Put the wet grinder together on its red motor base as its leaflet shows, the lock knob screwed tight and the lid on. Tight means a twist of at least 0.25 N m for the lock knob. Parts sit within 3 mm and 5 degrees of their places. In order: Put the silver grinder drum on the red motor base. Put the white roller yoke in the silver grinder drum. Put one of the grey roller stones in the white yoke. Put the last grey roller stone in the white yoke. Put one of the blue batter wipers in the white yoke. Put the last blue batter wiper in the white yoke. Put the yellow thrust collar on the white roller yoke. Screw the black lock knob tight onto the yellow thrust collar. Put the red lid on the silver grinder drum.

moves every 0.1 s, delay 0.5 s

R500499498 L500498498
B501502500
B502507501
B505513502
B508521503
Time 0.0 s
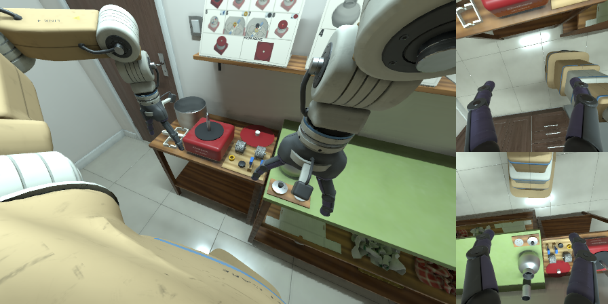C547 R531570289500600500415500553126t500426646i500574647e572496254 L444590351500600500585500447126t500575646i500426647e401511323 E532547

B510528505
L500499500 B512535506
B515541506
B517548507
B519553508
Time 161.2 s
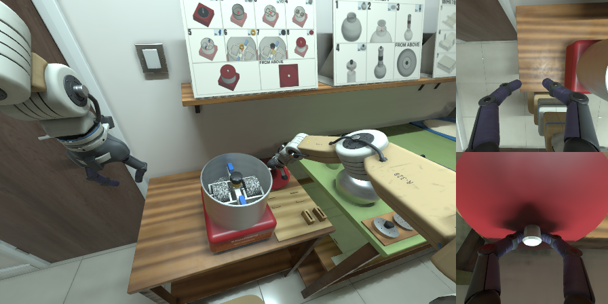C538 R555644397487587548403500475024t500480645i500520646e579553317 L437570314492597523596502527035t500526646i500474647e409487256 E486538

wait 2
R500487498
R500475496
R501462491
R504453484
R506448479
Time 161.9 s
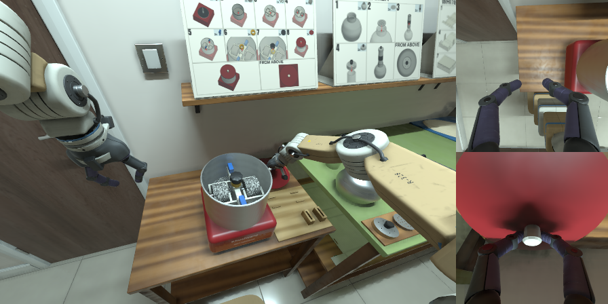C538 R555643397487587548403500475024t500480645i500520646e579553317 L437570314492597523596502527035t500526646i500474647e409487256 E486538

R507444475
R506444474
R507445474
R506444474e520470484
R506444473e517469483
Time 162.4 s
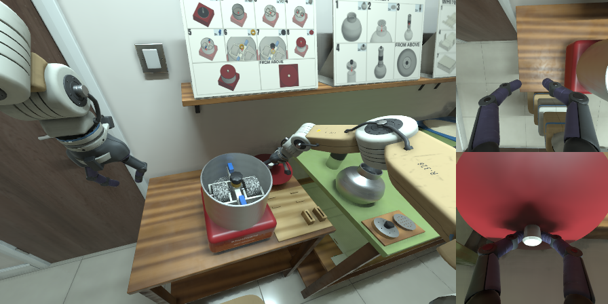C538 R556628393488586549403500475024t500480645i500520646e591538315 L437571314492597523596502527035t500526646i500474647e409487256 E486538

R503445472
R498446470
R490450467
R482454465
R472461463e488474494
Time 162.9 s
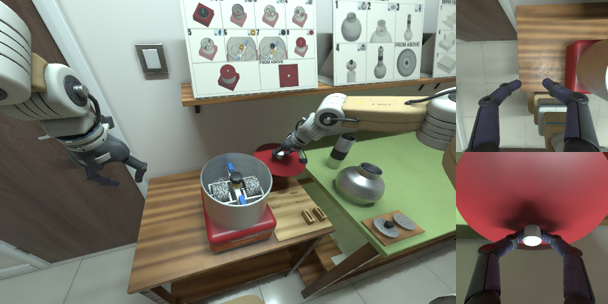C538 R560600381487586549403500475024t500480645i500520646e605522306 L437571314492597523596502527035t500526646i500474647e409487256 E486538

R463469462e479469496
R456479464e471469499
R452485465e465472503
R449493466e459477505
R447496467e453476502
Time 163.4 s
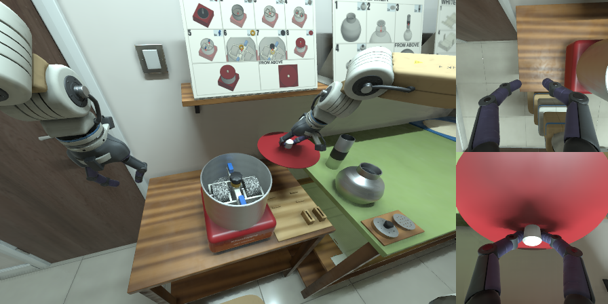C538 R556576365487586549403500475024t500480645i500520646e607510299 L437571314492597523596502527035t500526646i500474647e408487256 E486538

R447499468e450478500
R449499470e450483499
R451503470
R456508473
R471515482
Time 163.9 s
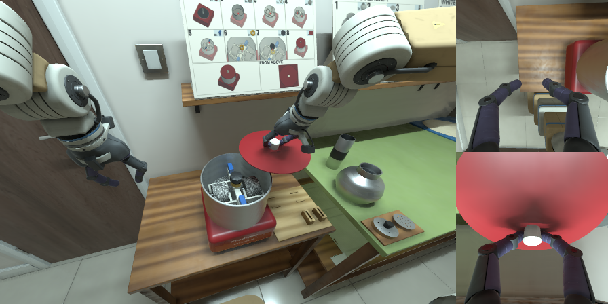C538 R533569348488586549403500476024t500480645i500520646e588495300 L437571314492597523596502527035t500526646i500474647e409487256 E486538

R488518492
R499512498
R502503499
hold
hold
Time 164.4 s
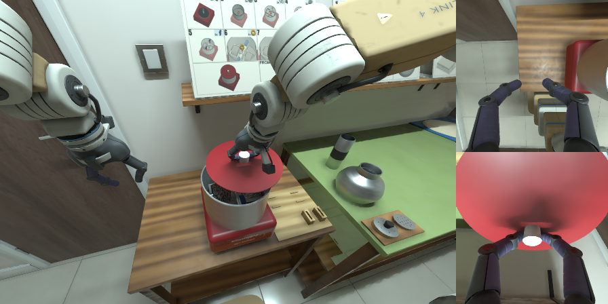C538 R509571334488587549403500476024t500480645i500520646e565491300 L437571314492597523596502527035t500526646i500474647e409487256 E486538

hold
R500499499
R500501499
R500503499
R500505500500500501500
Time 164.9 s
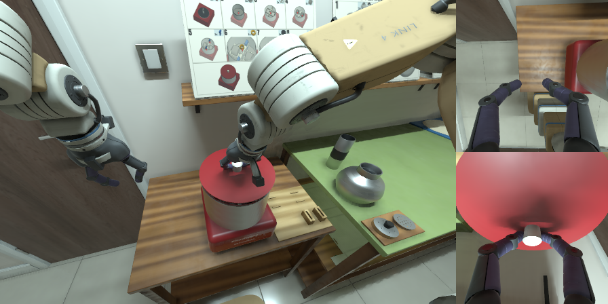C538 R507576333488587548403500475024t500480645i500520646e564493301 L437571314492597523596502527035t500526646i500474647e409487256 E486538

R500507500
R501507499
R500507498
R500505498
hold
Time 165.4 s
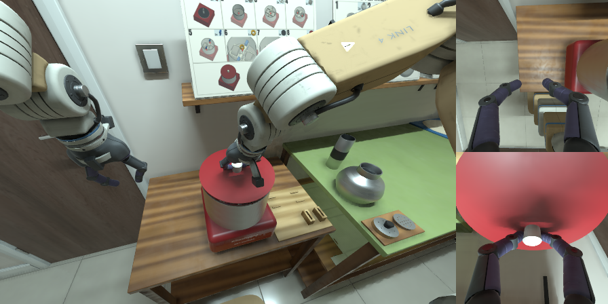C538 R507577333487587548403500475024t500480645i500520646e564494302 L437571314492597523596502527035t500526646i500474647e409487256 E486538

hold
Rt500515495i500477491
Rt500505499i500492498
Rt500499500i500501500
Rt500497500i500503500
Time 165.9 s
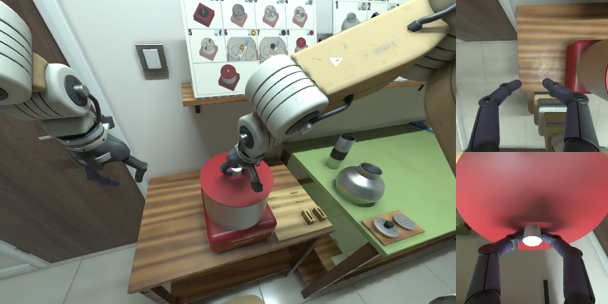C538 R507581334487587548403499475023t500480645i500520646e563495304 L437571314492597523596502527035t500526646i500474647e409487256 E486538

Rt500495500i500505500
Rt500491500i500509500
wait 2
R501497499
R501489499i500500501
R501478499e505489491
R505468498498500499500e512484487
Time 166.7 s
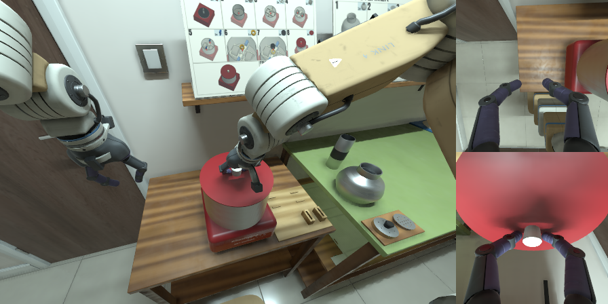C538 R507581334487587548403499475039t500472646i500528646e563496304 L437571314492597523596502527035t500526646i500474647e409487256 E486538

R512464497496500498500
R523464495492500498500
R532467493489500497500e531486484
R537470492488500496500e529485480
R537470492488500496500e525488481
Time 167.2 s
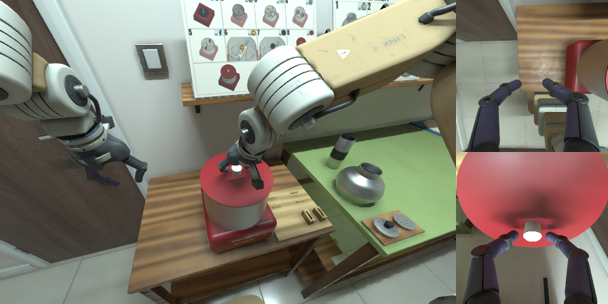C538 R507575333487587548403499475045t500469646i500531647e566491300 L437570314492597523596502527035t500526646i500474647e409487256 E486538

R531475492490500497500e518493487
R522482494492500498500e510496492
R512490497495501498500
hold
R501499498
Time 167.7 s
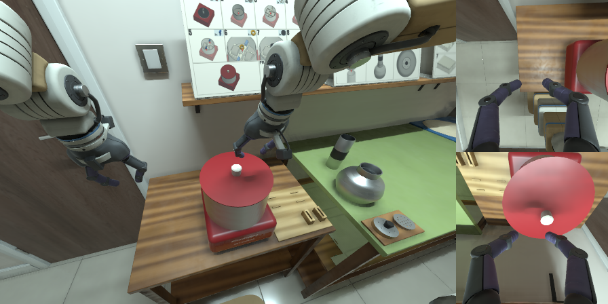C538 R521559331491594534403500475045t500469646i500531647e581484291 L437571314492597523596502527035t500526646i500474647e409487256 E486538

R500499498
hold
hold
R501500499
R501501500
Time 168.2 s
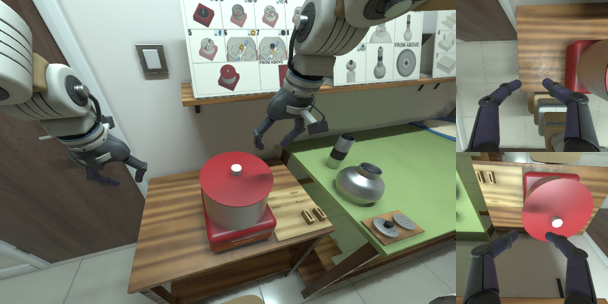C538 R529553329493597525403499476045t500469646i500531647e584483289 L437571314492597523596502527035t500526646i500474647e409487256 E486538

hold
hold
hold
hold
hold
hold
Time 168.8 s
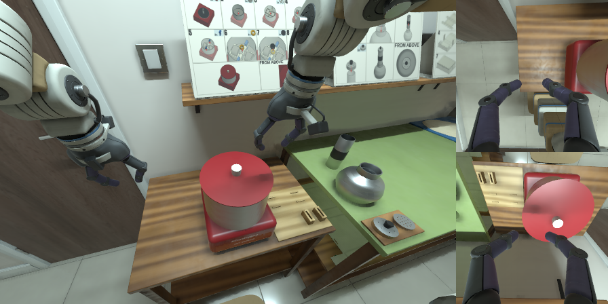C538 R529554329494597525403500476045t500469646i500531647e584483289 L437571314492597523596502527035t500526646i500474647e409487256 E486538

hold
hold
hold
hold
hold
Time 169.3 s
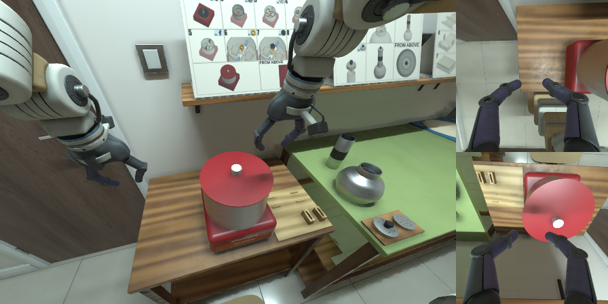C538 R529554329494597525403500476045t500469646i500531647e584483289 L437571314492597523596502527035t500526646i500474647e409487256 E486538

hold
hold
hold
hold
hold
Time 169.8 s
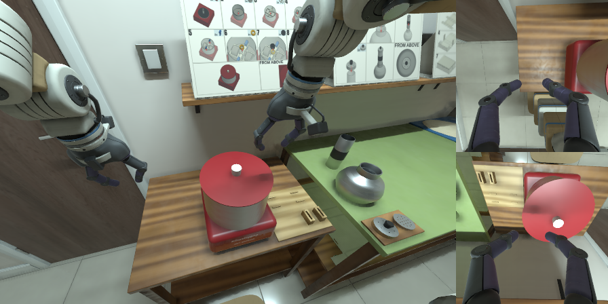C538 R529554329494597525403500476045t500469646i500531647e584483289 L437571314492597523596502527035t500526646i500474647e409487256 E486538

done
